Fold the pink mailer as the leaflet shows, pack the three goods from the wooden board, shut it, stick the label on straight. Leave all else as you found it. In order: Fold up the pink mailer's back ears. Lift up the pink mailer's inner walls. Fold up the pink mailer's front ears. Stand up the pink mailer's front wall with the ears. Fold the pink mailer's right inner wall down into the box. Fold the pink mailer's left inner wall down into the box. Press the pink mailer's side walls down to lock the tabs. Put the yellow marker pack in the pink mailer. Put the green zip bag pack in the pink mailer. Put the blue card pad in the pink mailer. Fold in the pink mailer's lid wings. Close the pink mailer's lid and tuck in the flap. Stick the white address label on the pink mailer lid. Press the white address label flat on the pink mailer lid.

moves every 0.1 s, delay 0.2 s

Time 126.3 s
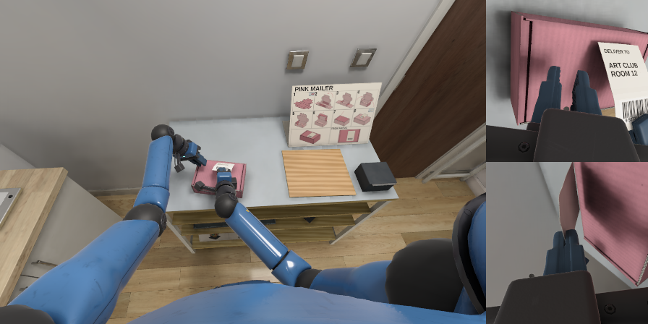C556 R477681365485548586494587451000e543650258 L456689378544589511590458486016e438629293 E492556

R501509499 L505501502
R501510498 L506501502
R500511495 L507501503500499500500
R499513493 L507501503
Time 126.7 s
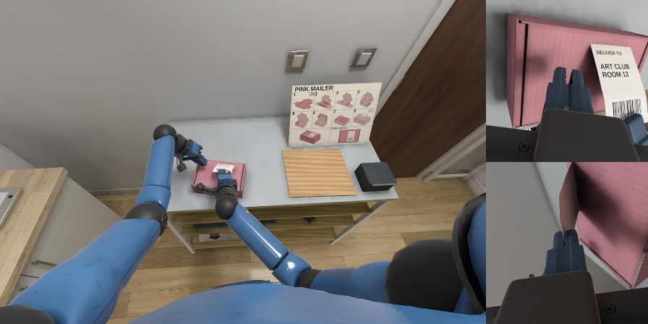C556 R478685364485548586494587451000e543650257 L458690379544589511590458487000e439629293 E492556

R499514492 L507502503500499500500
R499514493 L511502502501499500500
R500512495 L516502501501499500500
R500510497 L523504499
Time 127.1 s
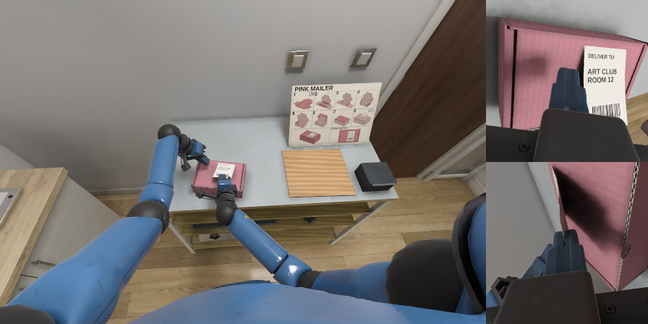C556 R477690362485548586494587451000e544650257 L461691380544589512590458488000e440628294 E492556

R500508498 L528506498
R500507498 L530507497
R500505499 L527508497
R500503499 L519510497
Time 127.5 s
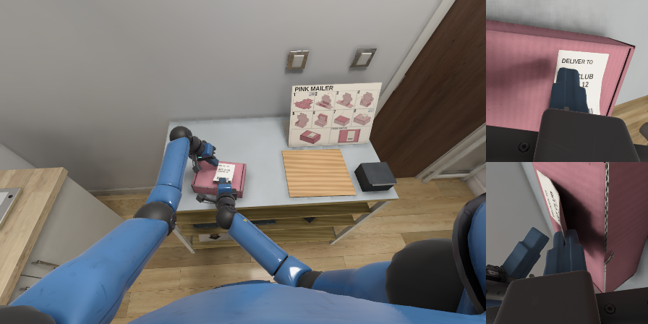C556 R477695360485548586494587451000e544650256 L474693380543589512590458489000e446629293 E492556

L510511499
R500501499 L504510500
L501508500
L500506500
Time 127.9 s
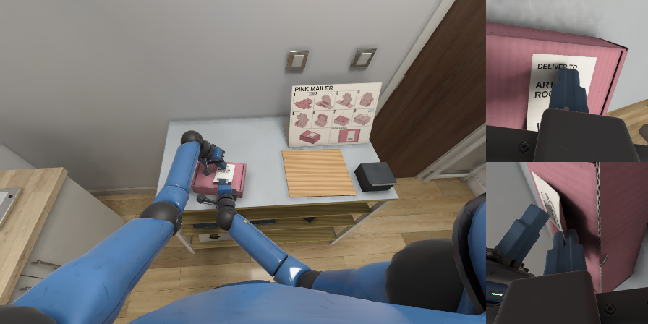C556 R477696360484548586494587451000e543650257 L479698379543589512590458489000e448628294 E492556

L500505500
hold
hold
R500499500500500500513
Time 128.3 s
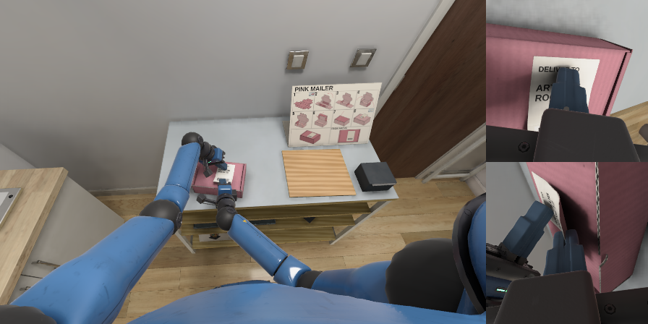C556 R477696361485548586494587451000e543650257 L479699379544589512590458489000e448628295 E492556

hold
hold
hold
hold
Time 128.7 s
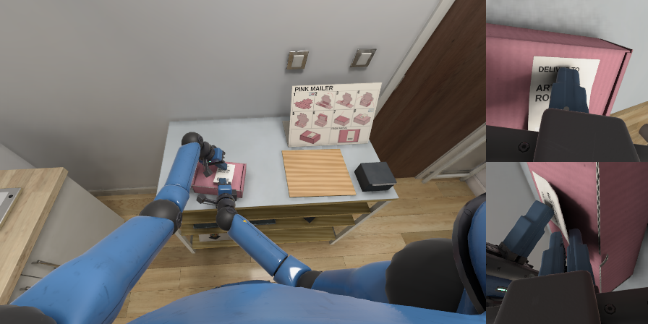C556 R477696361485548586494587451013e543650257 L479699379544589512590458489000e448628295 E492556

hold
R500500500
R500499500
R501496496
R502494491
R504491486 L500502500
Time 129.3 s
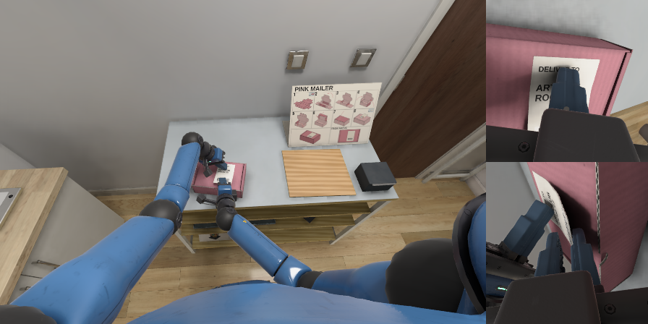C556 R477695360485548586494587451013e544650257 L479699379544589512590458489000e448628295 E492556

R507488483 L500500499
R512487483 L499497495
R516485485 L499494489
R518484486 L498494483
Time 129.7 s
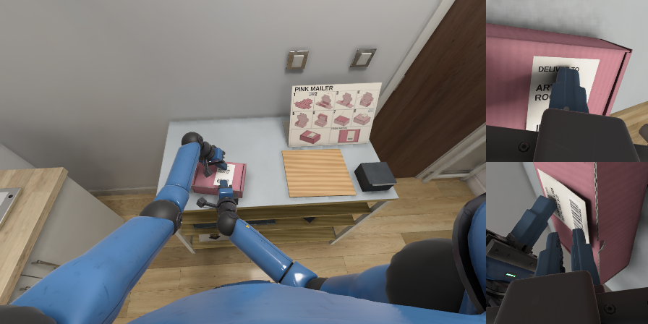C556 R479691354485548586494587451013e548650252 L479699379544589512590458489000e448628294 E492556

R519485488499500500500 L498499479
R519489490498500498500 L498504482
R517493493498500495500 L499507490
R515498497497501493500 L499506497
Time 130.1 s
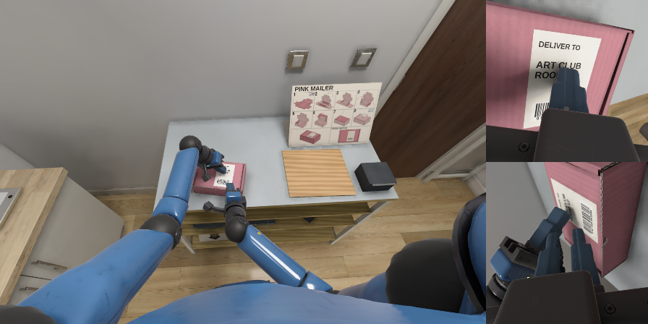C556 R488684347484549586494586449013e558650244 L479698371543589512590458489000e447636284 E492556

R514501499496501492500
R513503499495501491500 L499498498
R513503499495500491500 L499494493
R512501499495500492500 L498494487
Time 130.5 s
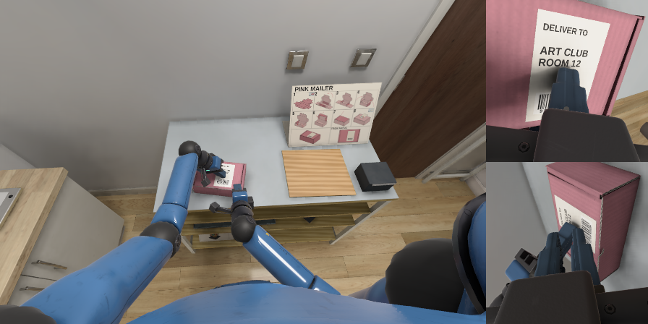C556 R495684345491555583503583445013e559650243 L478699369544589512590458489000e447636283 E492556

R513502497495500491500 L498497480
R513502497495500491500 L498501480
R514501498495500492500 L499506486
R513501499495500492500 L499508494
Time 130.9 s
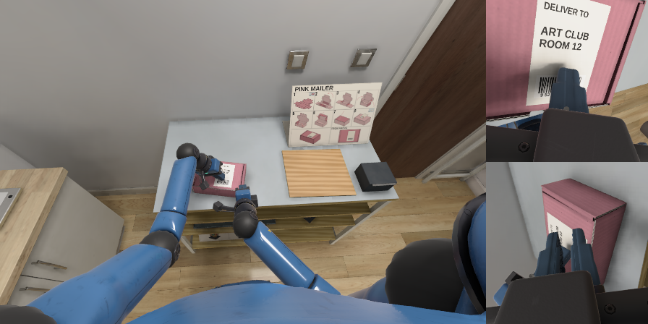C556 R500685345497561579513579439013e558650242 L478698364543589512590458489000e447640277 E492556

R513503499494500492500 L500507498
R510502499495500493500 L500504500
R507501499497500496500
R504500500498500498500
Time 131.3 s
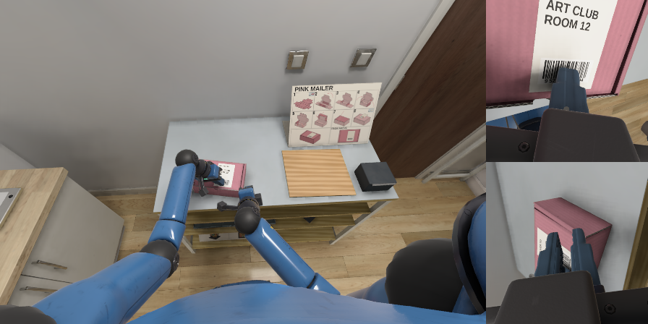C556 R506686344506568573524570433013e557650243 L477700360544589513590458489000e446642273 E492556

hold
hold
R500500501
hold
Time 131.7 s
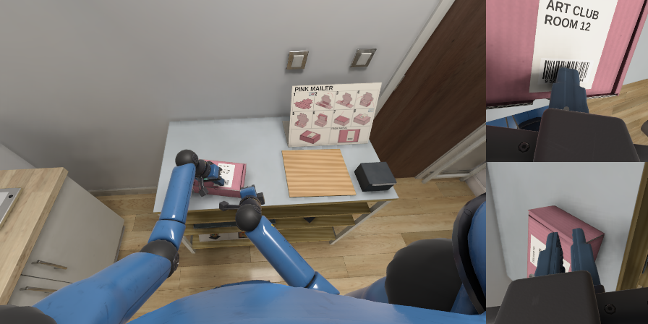C556 R508686344508570571526568431013e557650244 L477700360544589512590457489000e446642274 E492556

hold
R501500501499500499540 L500497500500500500540
R503499501498499499540 L499491500500500501540
R506498501496498498540 L493482501500500502540
R508498500495497498540 L485476501501500503540
R510497501494496498540 L471478500503499505540
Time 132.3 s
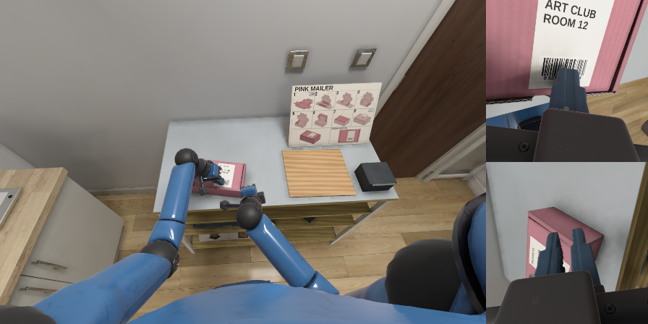C556 R509685344508572569528565429015e556650243 L476696360542590512590459489000e446642273 E492556

R511497501494496497540 L459483499504499507540
R510497501494497497540 L451487499504499508540
R509498501494496497538 L448489500504499509540
R509498501494496498500 L449490501504499509540
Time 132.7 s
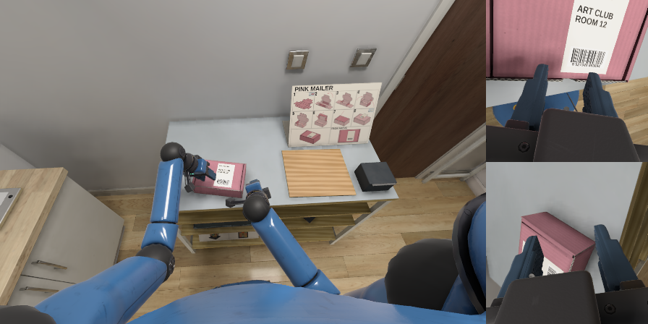C556 R513684345507578563535557425070e555650244 L459688360533593518594468488054e442643270 E492556

R509498501494497498500 L453491501503499509500
R507498500496498499500 L465493500502499507500
R505498500497498499500 L478495500502500504500
L489498499501500502500
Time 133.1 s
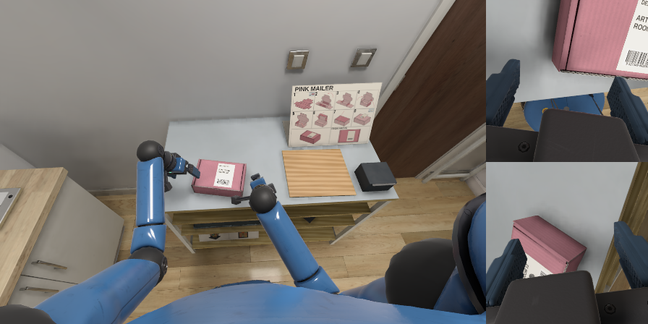C556 R517683345506582557540550423094e554650244 L439684360522595523597481488094e439643269 E492556

hold
hold
hold
hold
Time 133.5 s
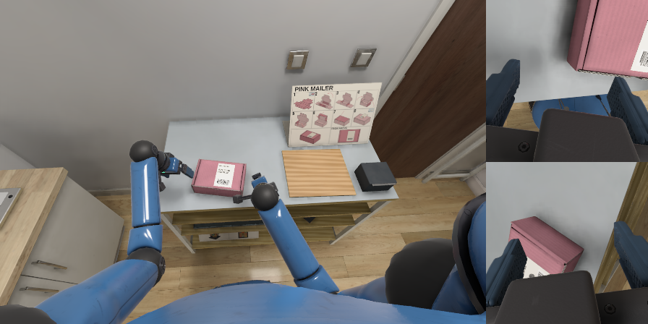C556 R518683345506583555541548423094e554650245 L436683360520595524598482488094e438643269 E492556

hold
R500500500
hold
hold
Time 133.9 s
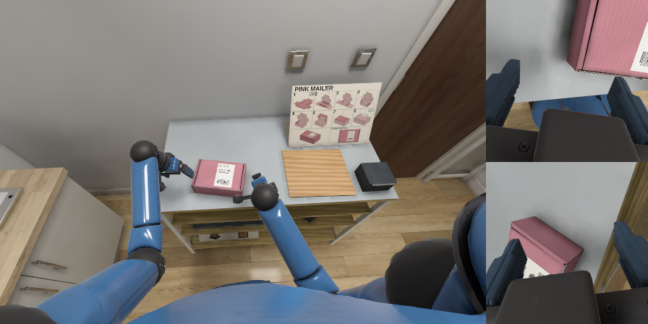C556 R518683345506583555541548423094e554650245 L436683360520595524598482488094e438643269 E492556

hold
hold
hold
hold
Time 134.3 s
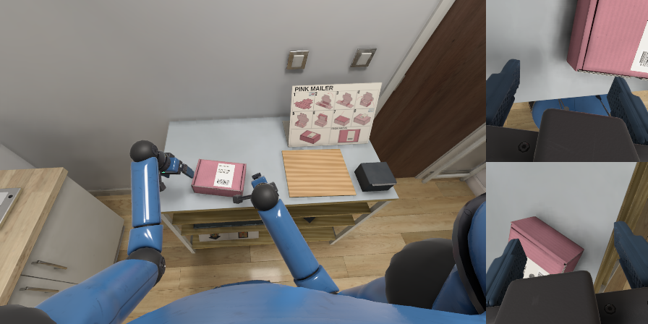C556 R518683345506583555541548423094e554650245 L436683360520595524598482488094e438643269 E492556

done
